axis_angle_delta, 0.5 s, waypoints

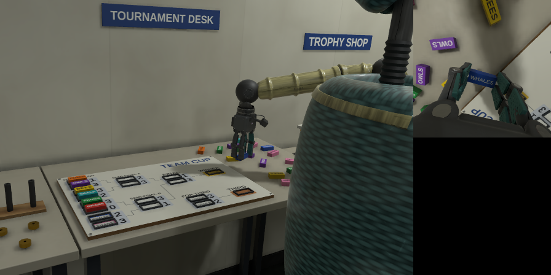R 692 -325 61, 0 0 -100, -24 97 0, 55. Base. Camera -266 729 545, 71 -64 -29, -66 -75 5

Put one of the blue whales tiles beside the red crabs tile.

position: -1.2 14.2 1.0; rotation: -0.01 0.00 1.00 36.4; gripper: 4.4
base: 0.0 0.0 0.0
